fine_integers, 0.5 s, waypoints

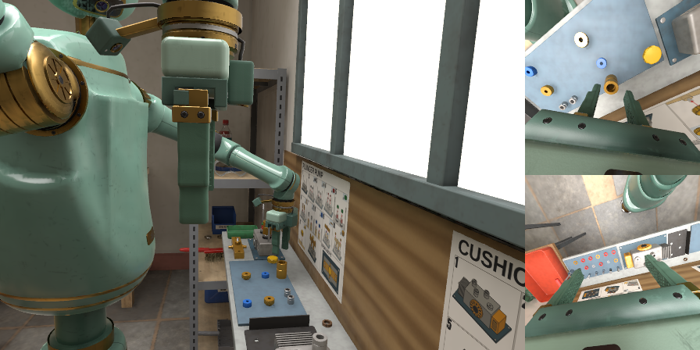R 277 -402 414, 0 0 -100, 0 100 0, 110. L 471 292 93, -1 1 -100, 66 75 0, 43. Base. Camera 299 -715 480, 11 98 -16, 99 -10 3
27675,-40161,41410,-1,-31407,8,11000,47118,29204,9282,-11056,-29231,-26,4264,0,0,0

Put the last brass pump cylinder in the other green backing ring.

27650,-40159,41419,-1,-31413,0,11000,47727,28568,3607,-11072,-29328,3,4264,-7,-14,-5
